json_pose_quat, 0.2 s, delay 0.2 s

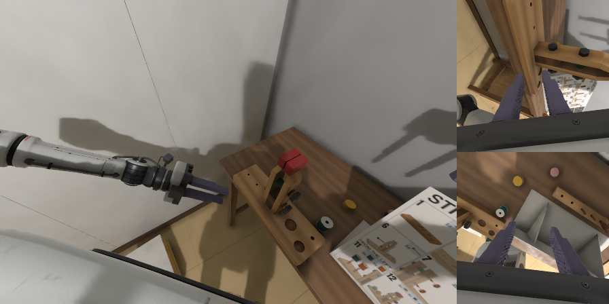R 432 -423 292, -12 17 -98, -37 -92 -12, 62. L 371 103 102, 19 -88 -44, 35 -36 86, 33. Base. Head 15 47. Camera 147 21 561, 66 18 -73, 26 -97 0
{"right": {"position": [0.432, -0.423, 0.292], "rotation": [0.073, -0.978, 0.182, 0.073], "gripper": 0.062}, "left": {"position": [0.371, 0.103, 0.102], "rotation": [0.529, 0.823, 0.205, -0.016], "gripper": 0.033}, "base": [0.000, 0.000, 0.000], "head": [0.263, 0.820]}

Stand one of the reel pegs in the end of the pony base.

{"right": {"position": [0.405, -0.509, 0.217], "rotation": [0.049, -0.938, 0.322, 0.117]}, "left": {"position": [0.372, 0.103, 0.102]}, "head": [0.262, 0.820]}
